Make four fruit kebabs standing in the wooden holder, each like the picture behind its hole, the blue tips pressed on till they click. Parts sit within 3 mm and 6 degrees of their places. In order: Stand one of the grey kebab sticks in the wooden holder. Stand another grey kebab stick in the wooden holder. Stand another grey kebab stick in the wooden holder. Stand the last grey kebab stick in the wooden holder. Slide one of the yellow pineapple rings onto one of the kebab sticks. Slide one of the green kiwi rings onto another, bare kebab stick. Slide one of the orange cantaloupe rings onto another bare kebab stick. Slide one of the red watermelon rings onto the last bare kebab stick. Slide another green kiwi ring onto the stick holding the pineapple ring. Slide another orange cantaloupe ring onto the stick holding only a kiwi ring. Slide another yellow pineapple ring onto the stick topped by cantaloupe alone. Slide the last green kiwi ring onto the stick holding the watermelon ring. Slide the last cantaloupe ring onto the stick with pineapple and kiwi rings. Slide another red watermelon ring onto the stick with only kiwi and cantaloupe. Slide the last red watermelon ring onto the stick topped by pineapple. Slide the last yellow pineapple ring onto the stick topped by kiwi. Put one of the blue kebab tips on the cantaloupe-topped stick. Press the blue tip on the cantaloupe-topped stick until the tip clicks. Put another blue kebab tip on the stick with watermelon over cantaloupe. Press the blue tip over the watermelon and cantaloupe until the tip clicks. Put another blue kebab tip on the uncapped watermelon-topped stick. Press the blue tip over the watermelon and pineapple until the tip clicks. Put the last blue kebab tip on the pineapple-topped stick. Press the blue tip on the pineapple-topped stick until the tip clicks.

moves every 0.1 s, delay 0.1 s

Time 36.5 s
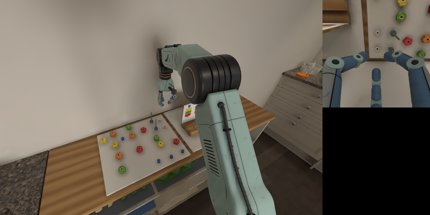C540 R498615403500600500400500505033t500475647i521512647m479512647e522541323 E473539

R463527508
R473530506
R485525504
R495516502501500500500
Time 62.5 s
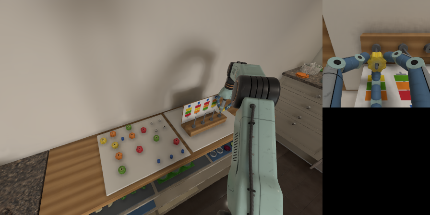C540 R596639414500600500400500506029t500478646i520512646m481511646e567558335 E473539

R500520499
R500509499
hold
R500500500
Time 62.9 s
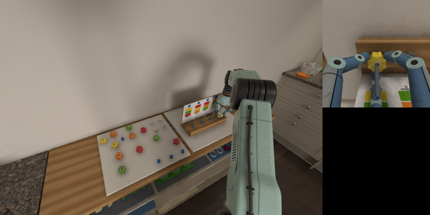C540 R596646414500600500400500506029t500478646i520512646m481511646e568559336 E473539

hold
Rt500506498i493495497m507496497
Rt500502499i498498499m502499499
R500499500t500499500i501501500m499501500
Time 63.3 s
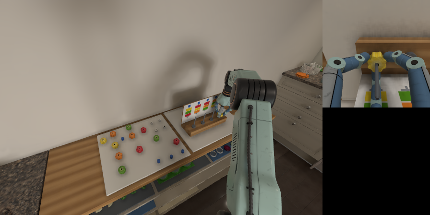C540 R596646414500600500400500506029t500478646i520512646m481511646e568559336 E473539

Rt500497500i503502500m497502500
R500497500t500495500i504502500m496502500
R500492500t500494500i504502500m495503500
R500485500t500496500i502501500
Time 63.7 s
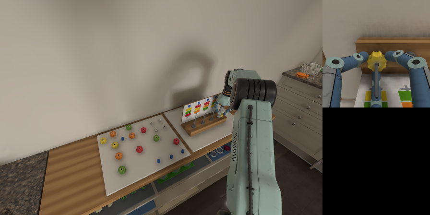C540 R596645414500600500400500506037t500474647i524514647m478513646e567559335 E473539

R498470497
R495456492
R487455482
R479462473
